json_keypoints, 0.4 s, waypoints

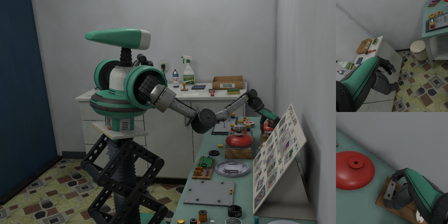R 655 -374 25, 0 0 -100, 69 -73 0, 60, tips 15 9 124, 24 84 125, 7 84 125, -10 40 59, -21 40 54. L 431 365 192, 0 1 -100, -100 9 0, 30, tips 15 -24 125, 24 -69 126, 6 -69 125, -10 -41 66, -21 -39 59. Base. Camera -628 -1562 648, 48 83 -28, 86 -51 -7
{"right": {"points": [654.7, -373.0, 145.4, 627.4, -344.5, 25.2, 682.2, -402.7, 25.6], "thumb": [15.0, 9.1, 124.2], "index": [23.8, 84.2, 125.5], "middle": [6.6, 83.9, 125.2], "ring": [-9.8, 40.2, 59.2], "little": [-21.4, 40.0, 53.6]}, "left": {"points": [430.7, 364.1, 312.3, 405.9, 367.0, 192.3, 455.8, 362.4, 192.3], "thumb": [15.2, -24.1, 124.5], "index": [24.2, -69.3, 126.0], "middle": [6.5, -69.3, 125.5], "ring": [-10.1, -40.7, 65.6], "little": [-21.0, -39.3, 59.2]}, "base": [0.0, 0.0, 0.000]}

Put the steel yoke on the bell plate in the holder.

{"right": {"points": [654.7, -372.5, 152.4, 632.6, -349.5, 32.3, 677.1, -396.7, 32.6], "thumb": [15.1, 18.6, 123.6], "index": [23.6, 79.6, 124.7], "middle": [6.5, 78.1, 124.3], "ring": [-9.8, 41.5, 56.4], "little": [-21.3, 40.9, 52.0]}, "left": {"points": [430.5, 364.0, 312.4, 405.7, 366.9, 192.4, 455.7, 362.3, 192.4], "thumb": [15.0, -24.1, 124.5], "middle": [6.5, -69.2, 125.5], "ring": [-10.2, -40.7, 65.4], "little": [-21.4, -39.3, 58.5]}, "base": [0.0, 0.1, 0.000]}
